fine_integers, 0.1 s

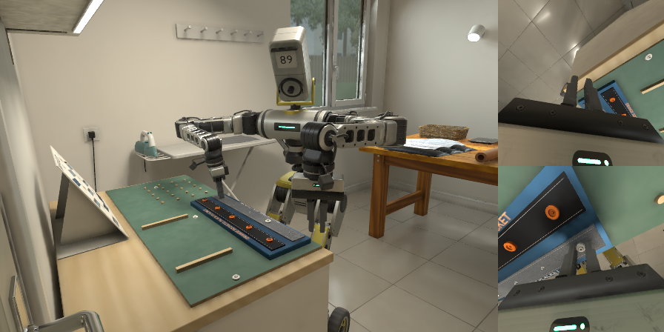R 324 -177 843, -9 8 -99, -62 -78 0, 16. L 554 335 931, 0 0 -100, 37 -93 0, 14. Base. Camera 1158 608 1245, -77 -59 -25, -60 80 -4
32427,-17650,84300,-29201,10234,1771,1595,55426,33531,93107,30840,5898,-30,1371,0,0,0

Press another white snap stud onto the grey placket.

32360,-17716,83500,-29227,10245,1855,27,55522,33497,93061,30843,5899,-45,1371,3,0,-3
